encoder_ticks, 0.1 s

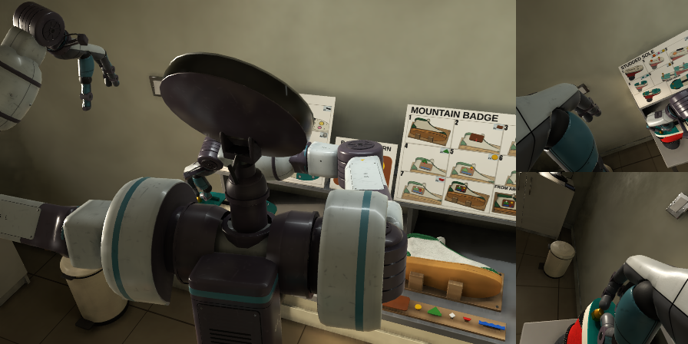R joints 85 -2 -92 81 52 -57 44, 623 375 216, 1 0 -100, 67 74 1, 0, tips 18 46 133, 29 70 136, 9 55 89. L joints -3 90 57 114 93 -96 24, 455 521 681, 0 0 -100, -100 0 0, 119, tips 21 14 152, 30 -130 154, 6 -130 154. Torso joints 558. Base. Camera -634 -244 1216, 79 26 -56, 24 -96 -10
3019,2026,1001,2968,2634,1399,2543,0,18,46,133,29,70,136,9,55,89,2010,3068,2692,3349,3104,951,2324,119,21,14,152,30,-130,154,6,-130,154,558,0,0,2048

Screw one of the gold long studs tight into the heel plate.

3018,2024,1000,2972,2632,1397,2548,0,27,50,131,28,66,134,9,55,89,2011,3066,2694,3350,3104,948,2323,119,21,14,152,30,-130,154,6,-130,154,558,0,0,2048
